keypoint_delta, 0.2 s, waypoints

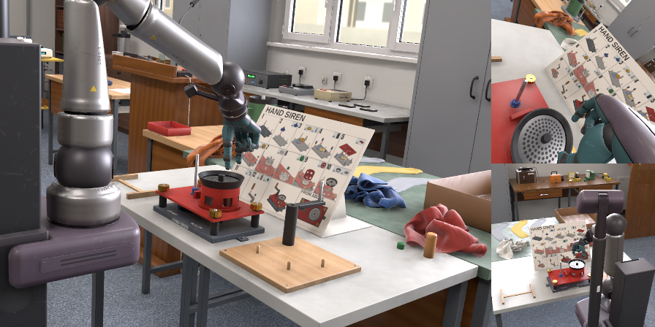R -3 329 1407, -1 100 -1, 38 1 93, 34, tips 15 13 124, 15 80 125, 6 44 74, -10 40 66, -22 39 60. Base. Camera 489, 2 23 97, 100 -8 0

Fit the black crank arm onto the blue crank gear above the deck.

R519493502489501500513501497t499500501i500500500m500500500r500500500l500500500 B500500500
